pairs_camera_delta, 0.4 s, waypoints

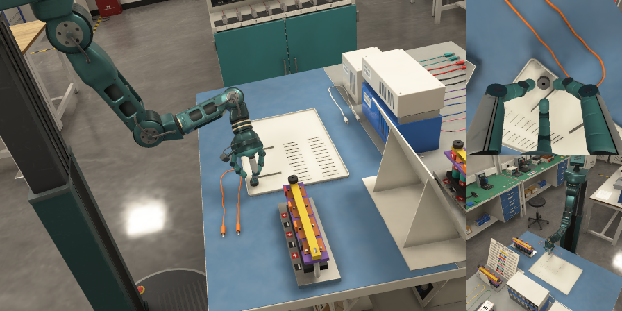R 60 57 1362, 18 80 57, -26 -52 81, 36, tips 0 -26 152, 22 13 153, -22 13 152. Base. Camera 880, -18 -80 -57

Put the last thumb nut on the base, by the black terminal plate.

position x=+5 y=+24 z=+15 grip=-1 thumb thumb_x=+0 thumb_y=+1 thumb_z=+0 index index_x=-1 index_y=-1 index_z=+0 middle middle_x=+0 middle_y=+0 middle_z=+0 | base forward=+0 left=+0 turn_left=+0.0
